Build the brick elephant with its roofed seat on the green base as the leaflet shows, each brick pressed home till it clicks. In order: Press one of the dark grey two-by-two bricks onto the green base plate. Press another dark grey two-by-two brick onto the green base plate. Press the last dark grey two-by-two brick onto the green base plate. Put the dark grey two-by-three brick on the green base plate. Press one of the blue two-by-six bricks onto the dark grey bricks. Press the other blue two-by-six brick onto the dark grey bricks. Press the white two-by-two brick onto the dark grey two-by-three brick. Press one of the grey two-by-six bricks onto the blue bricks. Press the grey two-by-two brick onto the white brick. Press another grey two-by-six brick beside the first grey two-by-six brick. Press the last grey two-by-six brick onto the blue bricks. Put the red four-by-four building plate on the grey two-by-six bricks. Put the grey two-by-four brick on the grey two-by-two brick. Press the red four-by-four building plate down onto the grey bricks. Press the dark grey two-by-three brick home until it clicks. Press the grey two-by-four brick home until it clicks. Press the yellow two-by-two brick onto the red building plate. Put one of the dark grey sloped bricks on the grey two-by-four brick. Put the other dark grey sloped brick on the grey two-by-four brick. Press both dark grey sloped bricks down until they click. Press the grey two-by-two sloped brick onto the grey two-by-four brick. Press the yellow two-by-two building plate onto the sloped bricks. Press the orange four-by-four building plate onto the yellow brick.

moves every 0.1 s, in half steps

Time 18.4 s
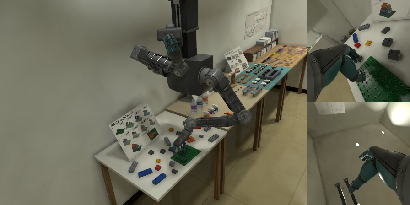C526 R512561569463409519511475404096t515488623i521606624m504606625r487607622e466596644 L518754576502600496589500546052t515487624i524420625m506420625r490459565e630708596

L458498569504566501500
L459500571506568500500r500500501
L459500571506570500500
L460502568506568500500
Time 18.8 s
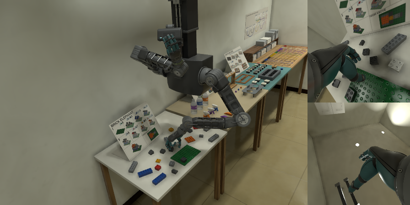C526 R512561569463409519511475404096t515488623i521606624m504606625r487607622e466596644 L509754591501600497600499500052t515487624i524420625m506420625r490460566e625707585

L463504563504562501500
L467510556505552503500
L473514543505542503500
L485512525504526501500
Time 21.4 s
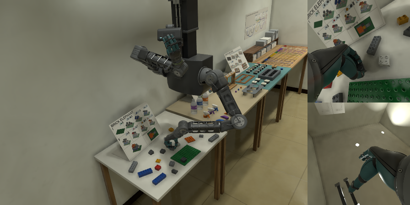C526 R512562569463409519511475404096t515488623i521606624m504606625r487607622e466596644 L507759596501600500589499455027t515476624i524434625m506434625r490459561e616704573

L521484423500534500500
L519490430502532499500t501481495r500499497
L517496439502530499500
L512512457500522500500
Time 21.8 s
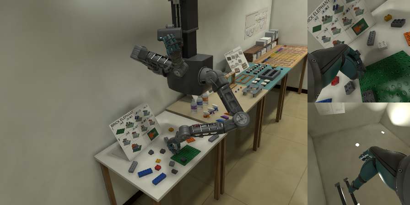C526 R512561569463409519511475404096t515488623i521606624m504606625r487607622e466596644 L511756581501600500577500436026t515476624i524434625m507434625r490459558e616696565

L508524477500512500500r500499498
L503522495
L500510500
L500502500
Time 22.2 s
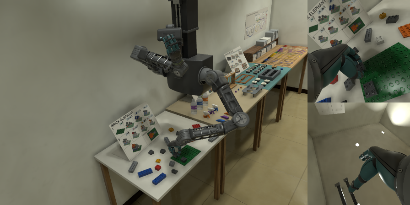C526 R512561569463409519511475404096t515488623i521606624m504606625r487607622e466596644 L512760578500600500573500432026t515476624i524434625m507434625r490458556e615696564

hold
hold
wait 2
L504508505500504500500
L505516509500506500500
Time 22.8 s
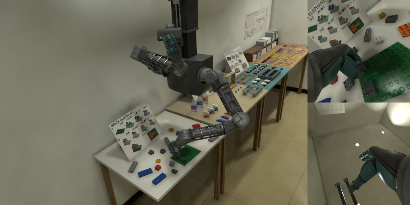C526 R512561569463409519511475404096t515488623i521606624m504606625r487607622e466596644 L512761579501600500572500431026t515476624i524434625m507434625r490458556e615696564

L505516511
L504508507
L501502502
L496502499
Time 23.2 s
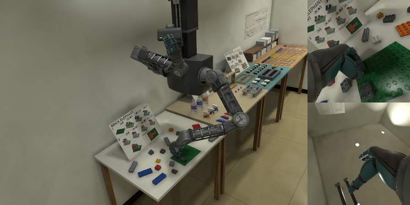C526 R512561569463409519511475404096t515488623i521606624m504606625r487607622e466596644 L513762580501600500571500430026t515476624i524434625m507434625r490458556e615697565

L493502496
L496502495
L502502493t503481495r500499500
L505502496
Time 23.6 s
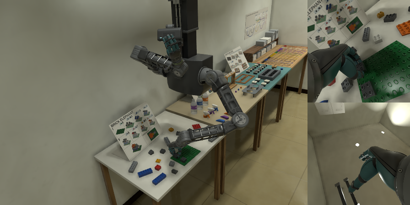C526 R512561569463409519511475404096t515488623i521606624m504606625r487607622e466596644 L512763579500600500571500430026t515476624i524434625m507434625r490457556e615697565

L506502500
L506502505
L502502508
L498504507
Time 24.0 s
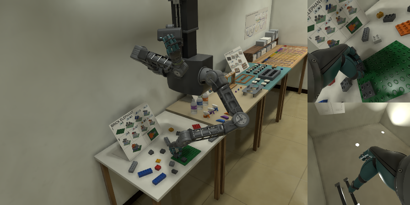C526 R512561569463409519511475404096t515488623i521606624m504606625r487607622e466596644 L513763580501600500571500430026t515476624i524435625m507434625r490457556e615697565

L495504504
L493504498
L496504495
L500504494
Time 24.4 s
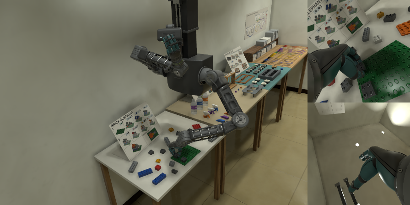C526 R512562569463409519511475404096t515488623i521606624m504606625r487607622e466596644 L512763580501600500571500430026t516476624i524434625m507434625r490457556e615697565

L503504497
L502504501
hold
hold
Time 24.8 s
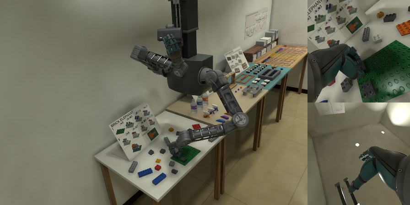C526 R512561569463409519511475404096t515488623i521606624m504606625r487607622e466596644 L512763580500600500571500430026t516476624i524434625m507434625r490457556e615697565

L502508501t502473491i498514496m499512495
L502512501t503471490i498515495m499513494
L502516501t503470490m499514495
L502518499
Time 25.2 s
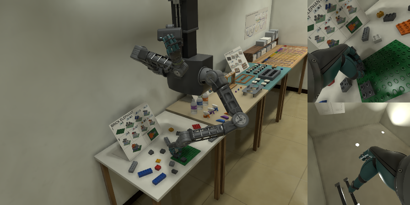C526 R512561569463409519511475404096t515488623i521606624m504606625r487607622e466596644 L512764580500600500571500430026t515475624i524435625m506435625r490457556e615698565

L502518499
L502518501
hold
L502516501
L502508501
L502502501
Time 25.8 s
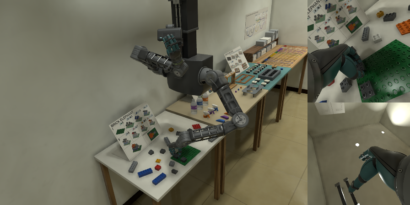C526 R512562569463409519511475404096t515488623i521606624m504606625r487607622e466596644 L512764580500600500571500430026t515475624i524435625m506435625r490457556e615698565

L502502499
L502502499
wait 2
L502500499t501485496i499508498m500507497
L502498499t500501500i500501500m500501500
L502496499t500502500i500498500m500498500
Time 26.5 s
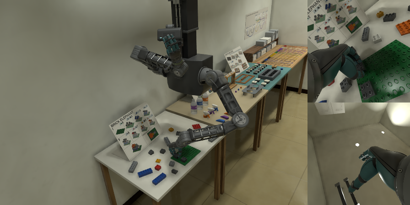C526 R512561569463409519511475404096t515488623i521606624m504606625r487607622e466596644 L512764580501600500571500430027t515477624i524434625m506434625r490457556e615697565

L500490500t500504500i500496500m500496500
L498472501t500508500i500489500m500488500r500501502
L499458502500502500500t500511500i500487500m500486500r500502506
L507456517500512500500t500507500m500490500r500503507
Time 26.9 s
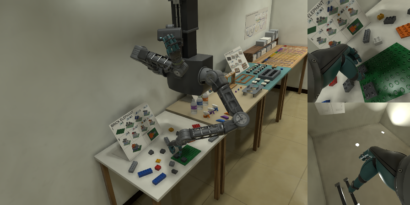C526 R512561569463409519511475404096t515488623i521606624m504606625r487607622e466596644 L512759580501600500571500430046t515485624i524425625m506424625r490458558e616696564

L517466537500524500500t500502500r500502506
L527480563500538500500r500501504
L532490580502548499500i499500500r500500503
L538496593502556499500
